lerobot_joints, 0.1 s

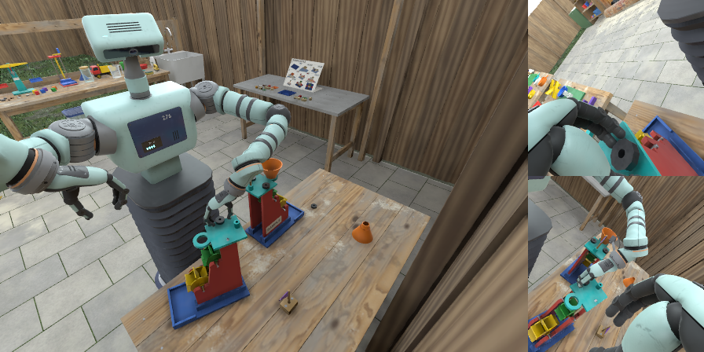R joints 80 76 -42 86 -94 121 96, 437 -282 561, -9 -2 -100, 9 100 -3, 34, tips 13 16 104, 20 63 105, 6 62 105. L joints 79 38 -74 95 128 -68 -30, 404 -23 308, 0 -1 -100, 37 93 0, 40, tips 13 -13 104, 20 -66 105, 5 -66 105. Torso joints 315. Base. Camera 886 -314 867, -57 58 -59, 73 69 -3
{"right_j1.pos": 79.6, "right_j2.pos": 76.4, "right_j3.pos": -41.6, "right_j4.pos": 85.9, "right_j5.pos": -94.1, "right_j6.pos": 121.2, "right_j7.pos": 95.8, "right_grip.pos": 42, "right_thumb_x.pos": 13.3, "right_thumb_y.pos": 16.1, "right_thumb_z.pos": 104.4, "right_index_x.pos": 19.7, "right_index_y.pos": 62.7, "right_index_z.pos": 105.2, "right_middle_x.pos": 5.7, "right_middle_y.pos": 62.0, "right_middle_z.pos": 105.3, "left_j1.pos": 79.1, "left_j2.pos": 38.2, "left_j3.pos": -73.8, "left_j4.pos": 95.2, "left_j5.pos": 128.2, "left_j6.pos": -67.9, "left_j7.pos": -29.7, "left_grip.pos": 50, "left_thumb_x.pos": 13.0, "left_thumb_y.pos": -13.0, "left_thumb_z.pos": 104.3, "left_index_x.pos": 20.1, "left_index_y.pos": -66.1, "left_index_z.pos": 105.4, "left_middle_x.pos": 5.2, "left_middle_y.pos": -65.8, "left_middle_z.pos": 105.1, "t1.pos": 315.5, "forward.pos": 0.0, "left.pos": 0.0, "turn_left.pos": 0.0}

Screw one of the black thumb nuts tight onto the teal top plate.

{"right_j1.pos": 79.5, "right_j2.pos": 76.6, "right_j3.pos": -41.6, "right_j4.pos": 85.8, "right_j5.pos": -94.1, "right_j6.pos": 121.2, "right_j7.pos": 95.5, "right_grip.pos": 42, "right_thumb_x.pos": 13.2, "right_thumb_y.pos": 16.2, "right_thumb_z.pos": 104.4, "right_index_x.pos": 19.7, "right_index_y.pos": 62.7, "right_index_z.pos": 105.2, "right_middle_x.pos": 5.7, "right_middle_y.pos": 62.1, "right_middle_z.pos": 105.3, "left_j1.pos": 82.7, "left_j2.pos": 44.0, "left_j3.pos": -80.7, "left_j4.pos": 107.5, "left_j5.pos": 102.0, "left_j6.pos": -49.5, "left_j7.pos": 6.3, "left_grip.pos": 50, "left_thumb_x.pos": 13.1, "left_thumb_y.pos": -12.7, "left_thumb_z.pos": 104.3, "left_index_x.pos": 20.4, "left_index_y.pos": -66.6, "left_index_z.pos": 105.7, "left_middle_x.pos": 5.2, "left_middle_y.pos": -65.7, "left_middle_z.pos": 105.1, "t1.pos": 315.5, "forward.pos": -0.1, "left.pos": -0.1, "turn_left.pos": 0.0}
